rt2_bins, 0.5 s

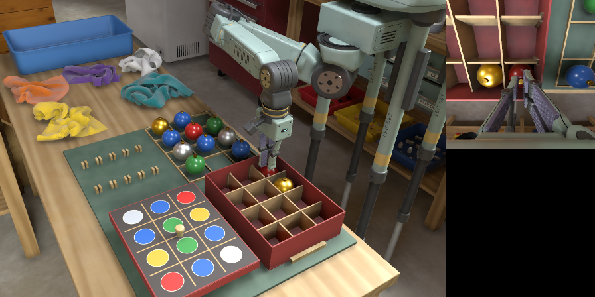R 498 81 83, 0 0 -100, 1 -100 0, 9. Base. Camera 1076 775 751, -43 -69 -58, -86 52 2

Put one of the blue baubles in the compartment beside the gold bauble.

0 128 128 129 128 129 127 220 128 128 128
